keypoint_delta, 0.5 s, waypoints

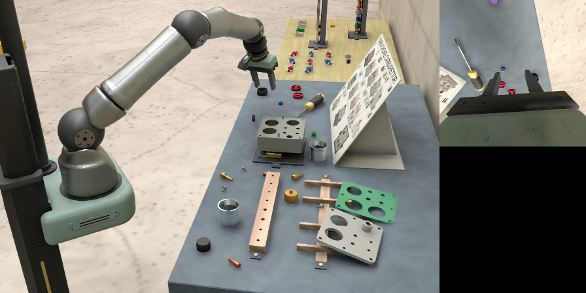R 132 658 1696, 21 94 27, -83 3 55, 53. Base. Camera 746, -2 47 88, 100 4 0

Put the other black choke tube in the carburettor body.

R491529602514490520519486527 B500500500
